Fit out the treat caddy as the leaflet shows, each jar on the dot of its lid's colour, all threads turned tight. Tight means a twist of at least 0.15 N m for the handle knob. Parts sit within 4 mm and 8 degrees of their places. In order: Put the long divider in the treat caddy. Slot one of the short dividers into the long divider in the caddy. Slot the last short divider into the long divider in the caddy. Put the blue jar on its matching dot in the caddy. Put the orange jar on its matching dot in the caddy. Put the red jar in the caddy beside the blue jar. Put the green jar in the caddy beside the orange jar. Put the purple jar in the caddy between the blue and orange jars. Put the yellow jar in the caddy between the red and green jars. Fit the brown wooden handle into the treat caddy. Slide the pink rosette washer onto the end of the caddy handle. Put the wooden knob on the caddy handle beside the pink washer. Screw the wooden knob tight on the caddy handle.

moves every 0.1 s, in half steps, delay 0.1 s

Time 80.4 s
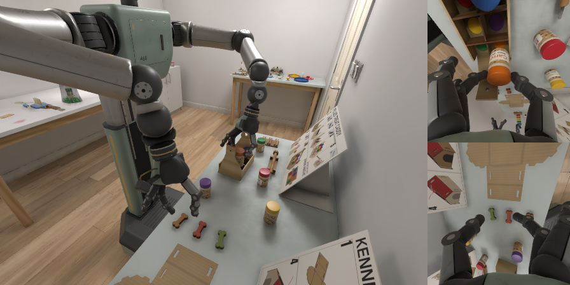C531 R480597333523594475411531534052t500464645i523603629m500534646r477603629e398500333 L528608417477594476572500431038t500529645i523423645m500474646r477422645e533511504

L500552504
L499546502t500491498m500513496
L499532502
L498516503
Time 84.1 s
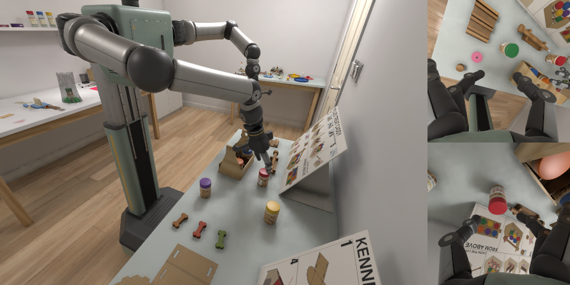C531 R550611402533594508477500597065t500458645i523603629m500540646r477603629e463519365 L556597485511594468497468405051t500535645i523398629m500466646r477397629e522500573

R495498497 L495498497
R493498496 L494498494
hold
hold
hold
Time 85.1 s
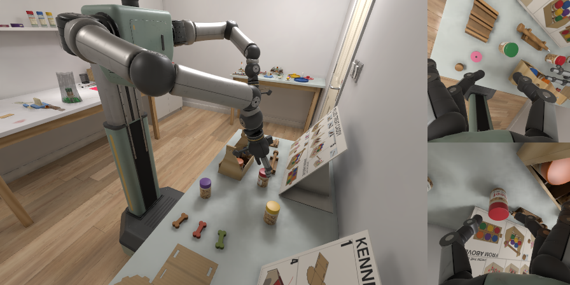C531 R551617402533594508477500597057t500461645i523603629m500536646r477603629e463522367 L555597485511594468498468405051t500535645i523398629m500466646r477397629e522500573

R503518502t500514497i500496503m500480495r500496503
R500508500t500502500i500500501m500498500r500500501
hold
Rt500508498i500499501m500489498r500499501
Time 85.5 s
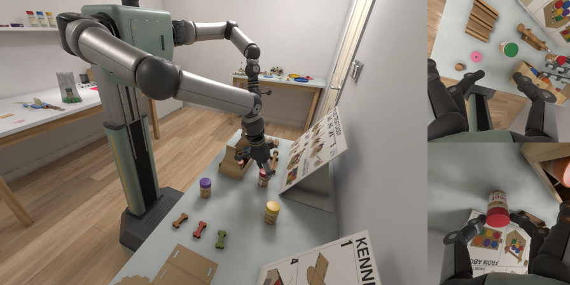C531 R553622402533594508477500597039t500469645i523601631m500526645r477601631e465525369 L555597485511594468497468405051t500535645i523398629m500466646r477397629e522500573

Rt500517495i500495504m500475492r500495504
Rt500523493i500494505m500468487r500494505
R497498501t500520494i500494505m500472489r500494505
Rt500518495i500494505m500474491r500494505
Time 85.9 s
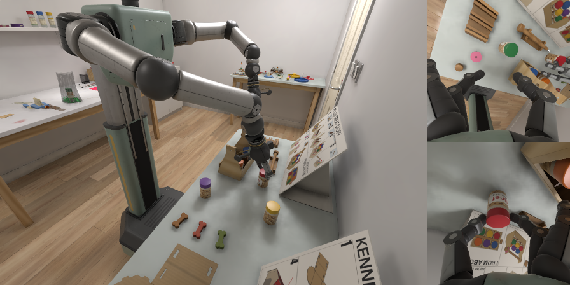C531 R552622402533594508477500597037t500470644i523598633m500525646r477598633e465525369 L555597485511594468497468405051t500535645i523398629m500466646r477397629e522500573

Rt500516496i500493505m500477493r500493505
R498494499t500513497i500493504m500481494r500493504
R498476499t500512498i500493504m500483495r500493504
R493454503502500501500t500510498i500493504m500484496r500493504
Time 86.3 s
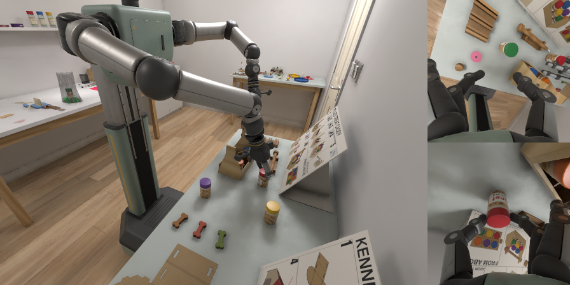C531 R552622402533594508477500597037t500471644i523590639m500526646r477590639e465525369 L555597485511594468497468405051t500535645i523398629m500466646r477397629e522500573

R480426521502498504500t500510498i500493504m500485496r500493504
R463408541501494505500t500509498i500493504m500487496r500493504e498446485
R452412560501492505500t500508498i500494503m500488497r500494503
R444430576501492505500t500507498m500489497
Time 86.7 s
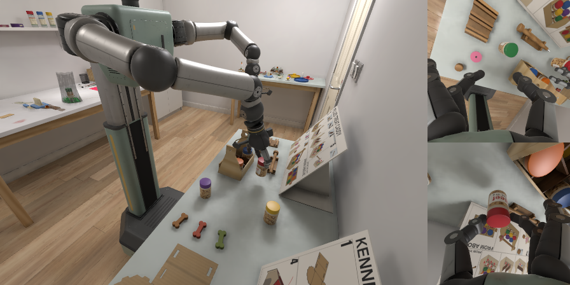C531 R549607407531595509475499597038t500470645i523582643m500526646r477582643e464517366 L555597485511594468497468405051t500535645i523398629m500466646r477397629e522500573

R441452588500490504500m500490497
R442472596499490502500
R443488601499488497500i500499500m500489497r500499500
R445498598499488495500t500508498m500487496
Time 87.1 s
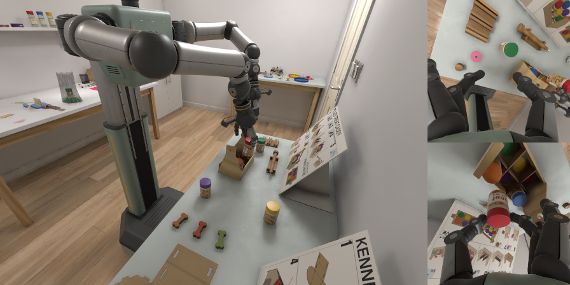C531 R535596428529595511467499595038t500470645i523578645m500526646r477578645e466512368 L555597485511594468497468405051t500535645i523398629m500466646r477397629e522500573

R457504574501490494500t500509498m500486496
R471504548502494497500
R484502523m500486496
R494500506
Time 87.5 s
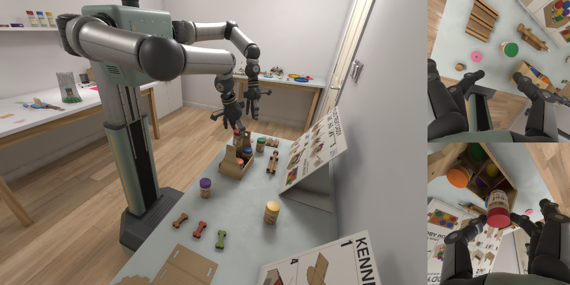C531 R527597443531594513462500592038t500470645i523577645m500526646r477577645e468514372 L555597485511594468497468405051t500535645i523398629m500466646r477397629e522500573

hold
hold
hold
R504510509e507502511
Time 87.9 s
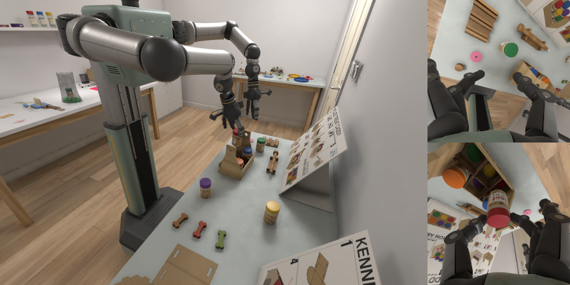C531 R527597443531594513462499592038t500470645i523577645m500526646r477577645e469514372 L555597485511594468497468405051t500535645i523398629m500466646r477397629e522500572

R509524520e515508526
R509538520498498499500
R506548513
R502550504
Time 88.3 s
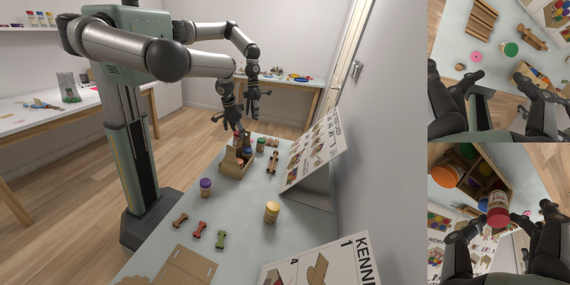C531 R529602447531594513461500592038t500470645i523577645m500526646r477577645e471516376 L555597485511594468498468405051t500535645i523398629m500466646r477397629e522500573

R498554499
R497554498
R496552500
R497540501
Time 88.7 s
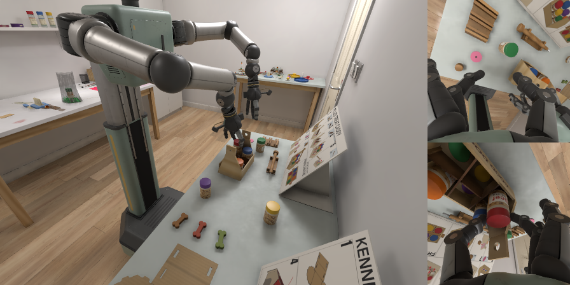C531 R530615447531594513461500592038t500470645i523577645m500526646r477577645e471524378 L555597485511594468497468405051t500535645i523398629m500466646r477397629e522500572

R498524499
R497510498
hold
hold
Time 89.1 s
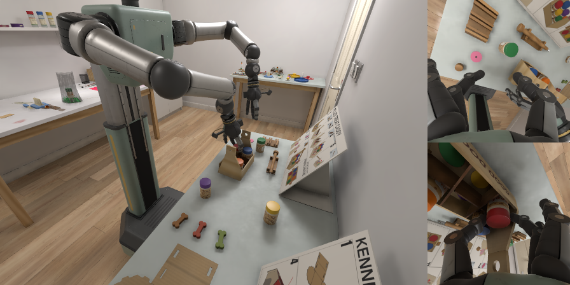C531 R530621447531594513461500592038t500470645i523577645m500526646r477577645e470527378 L555597485511594468497468405051t500535645i523398629m500466646r477397629e522500572

R498498499t500510498m500485496
hold
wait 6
L498500499500496500500
R497500498t500505499m500493498 L501504494500482507500t500504500m500496500
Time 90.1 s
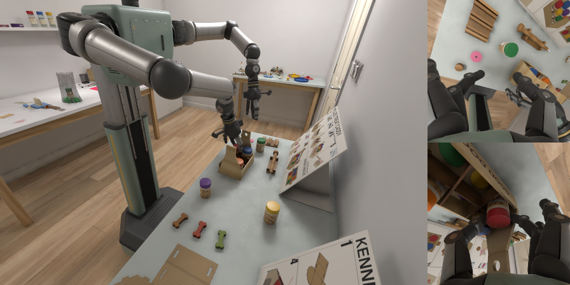C531 R530620447531594513461500592038t500470645i523577645m500526646r477577645e470527379 L555597485511594468499468405051t500535645i523398629m500466646r477397629e522500572

R497502498500502500500t500499500m500500501 L506512487500466516500t500507500m500493500
Rm500501500 L513520480497446524500
Rt500499500 L517524475497430528500
R497496501t500499500m500501500 L516524474497426528500
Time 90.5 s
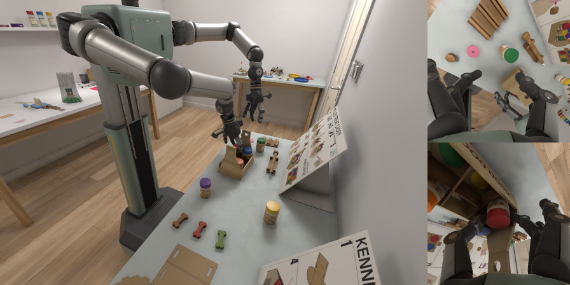C531 R530621447531594513462500592041t500469645i523577645m500528646r477577645e470527378 L558601482507595469532469411062t500541645i523398629m500460646r477397629e525502568

R497492501t500498500m500501500 L514524473496426530500
R497488501t500495500i500503499m500506500r500503499 L512524477496424530500e517520464
R497480501t500495500i500513493m500507500r500512493 L514524478496424530500e514518466
R498456499t500497500i500514492r500514492 L514520478495426527500
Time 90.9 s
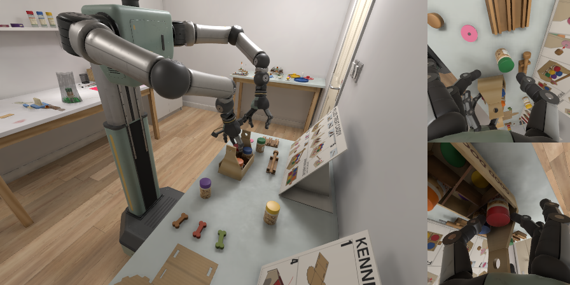C531 R530619447531594513461500592046t500466645i523579644m500530646r477579644e470527378 L561607476502595470581481445064t500542645i523398629m500460646r477397629e529506560

R494432494500498500500i500514492r500514492 L511520478495426527500
R487418468497486501500i500512492m500501500r500511493 L508516484495440523500
R475418438495474501500i500510492r500509493 L505510489497458517500
R468424415494466499500i500507494m500499500r500508494 L500504493498476508500
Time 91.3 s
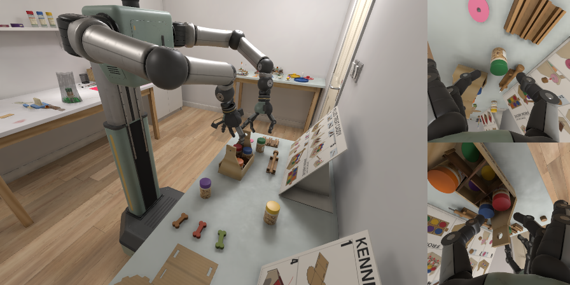C531 R527602440530595514452502588052t500465645i523598633m500535646r477597634e467516370 L565611472498594466600500494065t500542645i523398629m500460646r477397629e531512556

R462436404494462499500e440446421
R461442399492460498500e432446423
R459446398492460498500
R459448398490460496500
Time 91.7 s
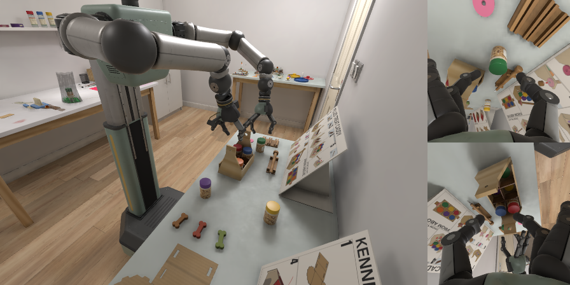C531 R520591422528595517431507572052t500465645i523602630m500534646r477602629e456507357 L564612472499594466600500498065t500542645i523398629m500460646r477397629e531513556

R461448399491460495500
R458450399491460492500
R459452402492462490500
R465460420493470493500
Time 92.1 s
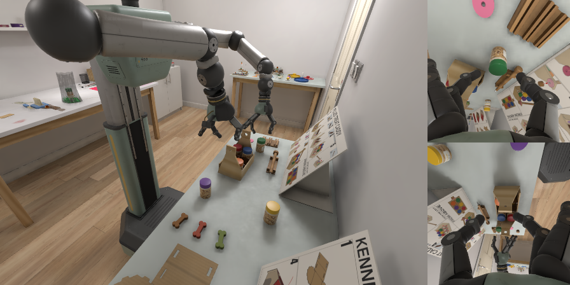C531 R511578397528594519412517545052t500465645i523602630m500534646r477602630e432499341 L564611472499594466600500498065t500542645i523398629m500460646r477397629e530513556

R474472442494478494500e451482484
R489486472
R497494493498496499500
hold
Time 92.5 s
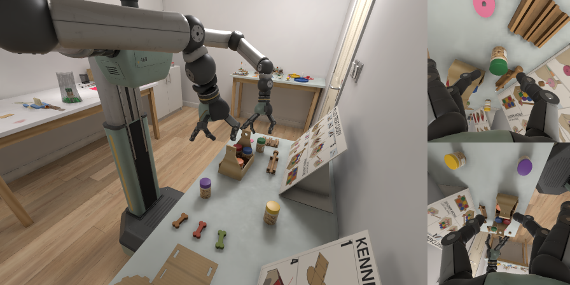C531 R507574389528594520409520535052t500465645i523602630m500534646r477602630e424497338 L564611472499594466600500498065t500542645i523398629m500460646r477397629e530513556

hold
hold
hold
L497512489t500496500m500504500
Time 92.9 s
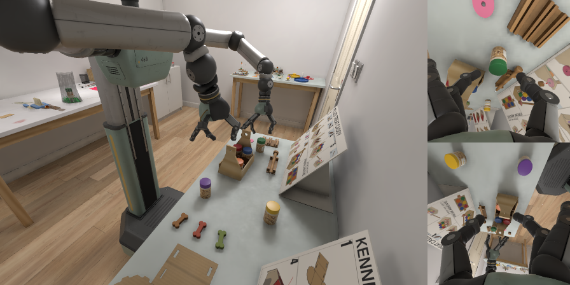C531 R508574389528594519408520535052t500465645i523602630m500534646r477602630e424496338 L564611472499594466600500498065t500542645i523398629m500460646r477397629e530513556

L496528479t500493500m500507500
L496536479t500490500m500510500
L497534482t500489500m500511500
L496528488t500492499i500502502m500512498r500502502
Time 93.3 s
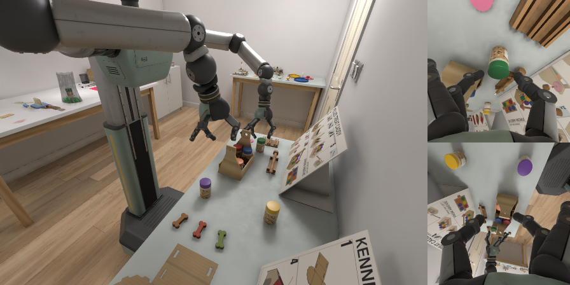C531 R508575389528594519408520535052t500465645i523602630m500534646r477602630e424496338 L564618468499594466600500498050t500535645i523398629m500467646r477397629e532516552

R497498501 L497518493t500499500i500499500m500500501r500501500
L497508498t500500501m500499500r500500499
Lt500491498i500502502m500512497r500502501
Lt500482495i500505504m500527491r500503503
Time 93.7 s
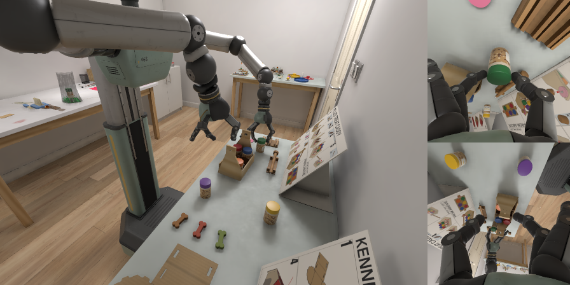C531 R508574389528594519408520535052t500465645i523602630m500534646r477602630e424496338 L564621466499594466600500498042t500532645i523398629m500471646r477399630e532519550

Lt500475491i500507506m500535485r500504504
Lt500479493i500507505m500530488r500506505
Lt500481494i500506505m500527490r500506505
Lt500483496i500507505m500524492r500506505
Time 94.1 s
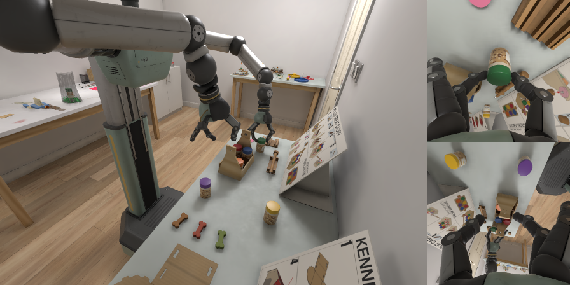C531 R508575389528594519408520535052t500465645i523602630m500534646r477602630e424496338 L564622466499594466600500498037t500529644i523405636m500475646r477404634e532519550

Lt500485496i500507504m500522493r500507504
Lt500486497i500505503m500520494r500507504
Lt500487497i500505503m500519494r500507504
L499498502t500488497i500506503m500518495r500507504
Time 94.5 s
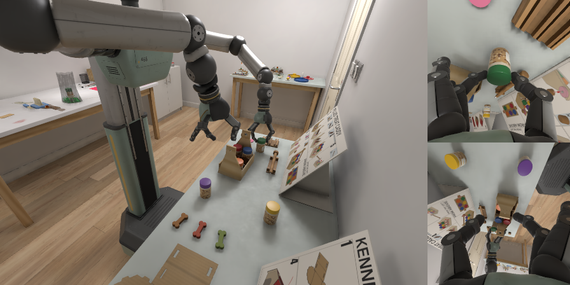C531 R508575389528594519408520535052t500465645i523602630m500534646r477602630e424496338 L564622466499594466600500498037t500529644i523412640m500474646r477412640e532519550

Lt500489497m500516495r500507504
L499498502t500490498i500504502m500515496r500507503
Li500504502r500505502
Li500504502m500514496
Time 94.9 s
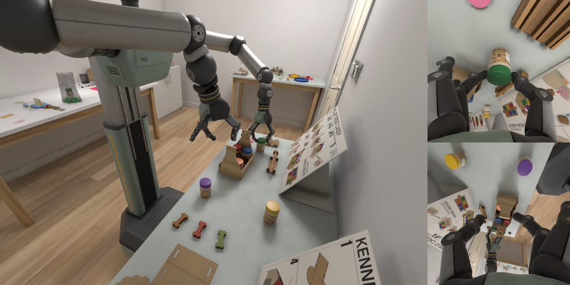C531 R508575389528594519408520535052t500465645i523602630m500534646r477602630e424496338 L564622466499594466600500498038t500529645i523418643m500474646r477420644e532519550

Lt500491498
L497486501m500513497r500501501
L497468501
L499438495501504498500e504462498
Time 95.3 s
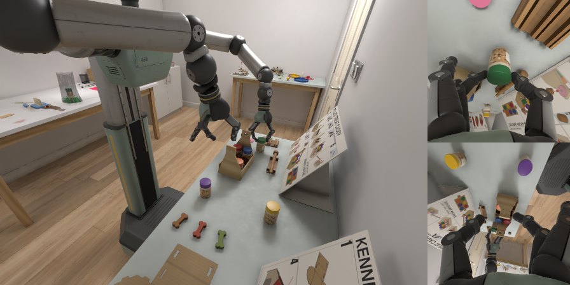C531 R508575389528594519408520535052t500465645i523602630m500534646r477602630e424496338 L564620466499594466600500498038t500529645i523422645m500474646r477422645e532518550

L500408488505510496500e510446487
L497394475507512497500
L489400460507508497500t500492498m500512497
L481408444505506496500
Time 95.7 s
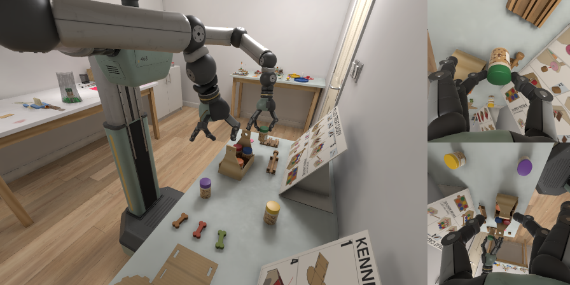C531 R508575389528594519408520535052t500465645i523602630m500534646r477602630e424496338 L563598461499595469600498491038t500529645i523422645m500474646r477422645e533506548

L471418433502502497500
L460426424498498499500
L449440422496494500500
L437464426496492500500
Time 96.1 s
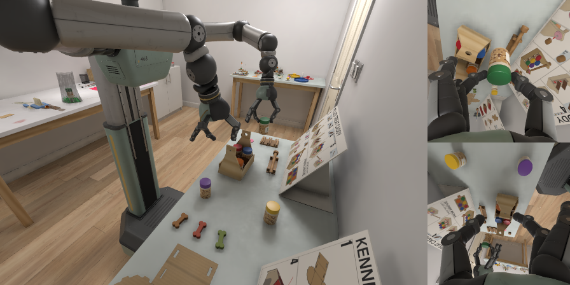C531 R508575389528594519408520535052t500465645i523602630m500534646r477602630e424496338 L557583447501595469600496491038t500529645i523422645m500474646r477422645e535501541

L424494437496490502500e505500454
L412520448498490503500
L405540460498490503500
L403552471498488503500
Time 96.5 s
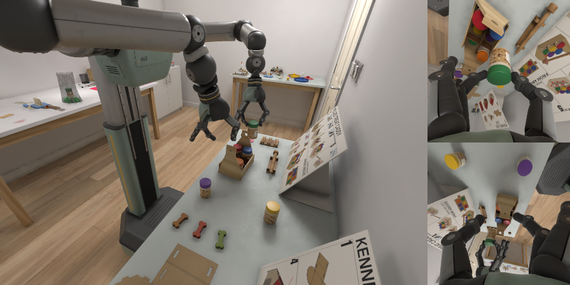C531 R508575389528594519408520535052t500465645i523602630m500534646r477602630e424496338 L539584434502595467600497498038t500529645i523422645m500474646r477422645e536500531

L405558475498488503500
L421552480498490503500
L444536489497492501500
L465518495
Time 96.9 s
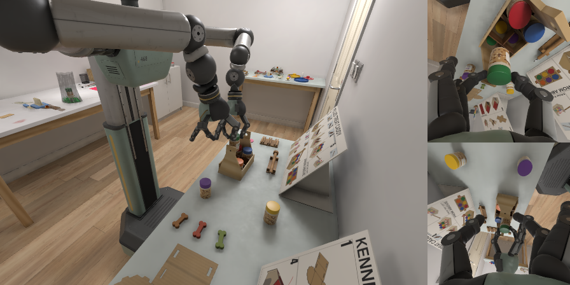C531 R508575389528594519408520535052t500465645i523602630m500534646r477602630e424496338 L521596428502594467600500507038t500529645i523422645m500474646r477422645e536509523

hold
L496500502
hold
hold
hold
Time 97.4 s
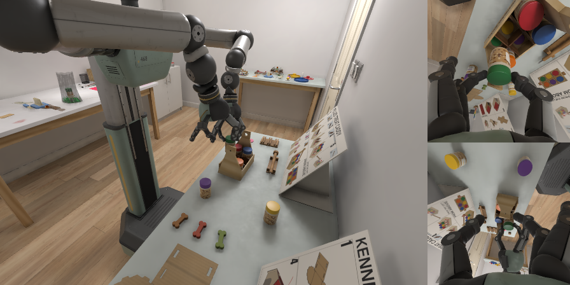C531 R508575389528594519408520535052t500465645i523602630m500534646r477602630e424496338 L518597428503594466600500508038t500529645i523422645m500474646r477422645e536511521

hold
L494510491501500503500
L488522481501498503500
L487536483501498503500
L490544489e495522478
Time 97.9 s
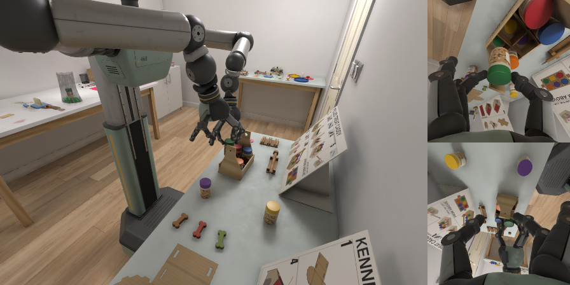C531 R508575389528594519408520535052t500465645i523602630m500534646r477602630e424496338 L517601425502594467600501509038t500529645i523422645m500474646r477422645e536513518

L494552499
L497552501
L498554503500500500500
L501550503
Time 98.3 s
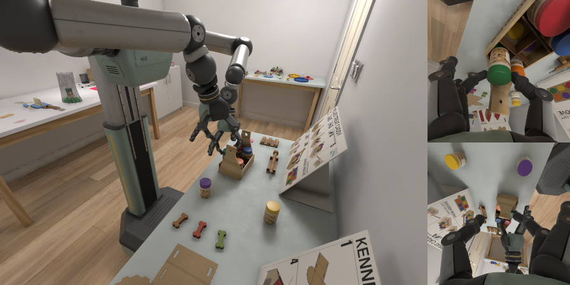C531 R508575389528594519408520535052t500465645i523602630m500534646r477602630e424496338 L516613424501594467600502509038t500529645i523422645m500474646r477422645e535519515

L498538503
L498522503
L499508502
hold
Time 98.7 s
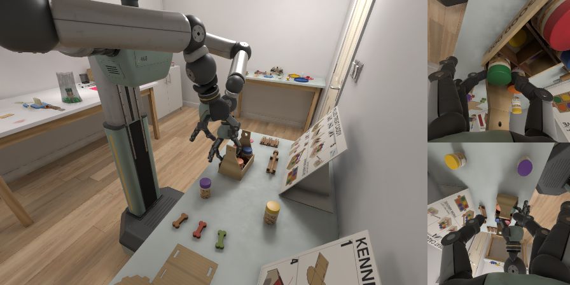C531 R508575389528594519408520535052t500465645i523602630m500534646r477602630e424496338 L516620424501594467600502509038t500529645i523422645m500474646r477422645e534524515

hold
hold
R492512502492486498500t500496500m500504500 Lt500496499m500506498
R483526501484468495500t500493500m500507500 L499500502500502500500t500501500m500501500
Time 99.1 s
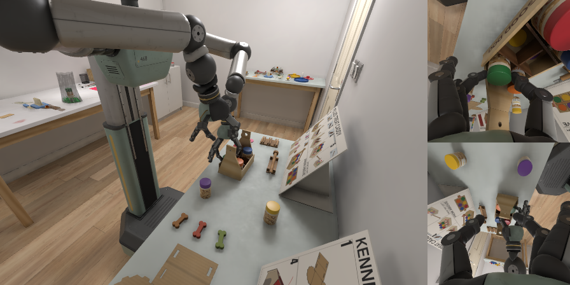C531 R507575389528594519408521533052t500464645i523602630m500534646r477602630e424496338 L516620424501594467600502509038t500529645i523422645m500474646r477422645e533524515

R476538501477452491500 Lm500499500
R471548501471442489500 L499498502500500500500t500501500
R468552502469436490500 L499496502500498500500t500501500m500499500
R469552500469434490500 L499488502t500501500m500499500
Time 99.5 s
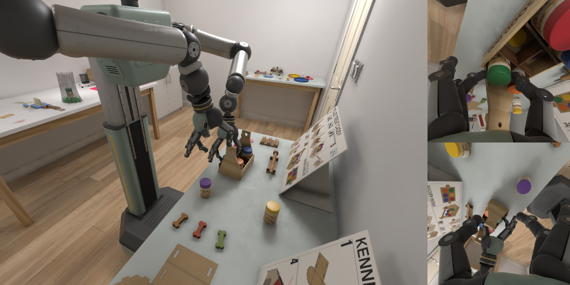C531 R502584388528595512405530492064t500458645i523602630m500540646r477602630e424498338 L516620424501594467600502508041t500531645i523422645m500472646r477422645e533524515

R471552501467436492500 L499460502t500505500i500498499m500495500r500498499
R470552503466436494500 L500430504500502500500i500487493m500495500r500487493
R473552502465436495500e516512505 L513416524499510497500i500483490r500483490e513440529
R473552502467436496500 L529416548500520493500t500502500i500483489r500484489e512438554
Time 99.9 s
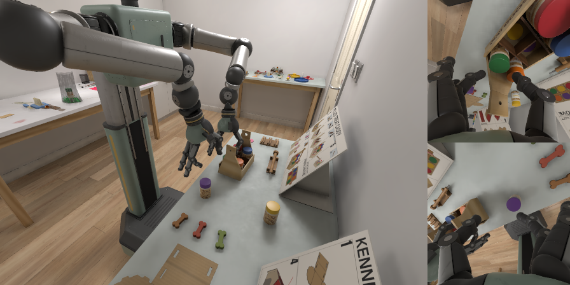C531 R496597388530595503423526441065t500458645i523602630m500541646r477602630e424502338 L516610425501594467600501507049t500535645i523415642m500468646r477415642e534520516

R475552503466436498500 L544424567499530490500i500488492r500487491e507444577
R474552505465438500500 L551438581500536488500i500492493r500491493
R479542504469450500500 L556456588501536487500i500495496
R487530502479464499500 L558468589499536486500i500497497r500498498
